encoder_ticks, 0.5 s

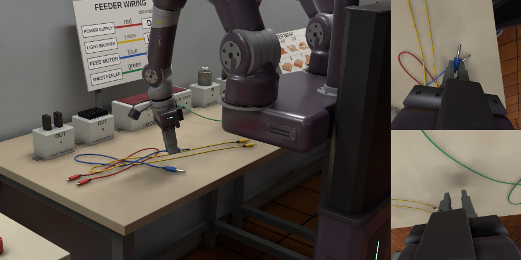R joints 19 39 25 88 1 27 -20, 455 -324 103, 0 1 -100, 1 -100 -1, 28. L joints -11 28 47 90 29 21 -139, 370 90 64, -11 -16 -98, -85 53 1, 13. Torso joints 819. Base. Camera -568 1139 613, 60 -73 -33, -77 -64 2
2265,2495,2336,3048,2057,2360,1818,28,1924,2370,2585,3077,2381,2285,469,13,819,0,0,2048

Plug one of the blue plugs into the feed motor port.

2265,2495,2336,3048,2057,2360,1818,28,1843,2364,2549,3127,2541,2199,796,0,819,0,0,2048
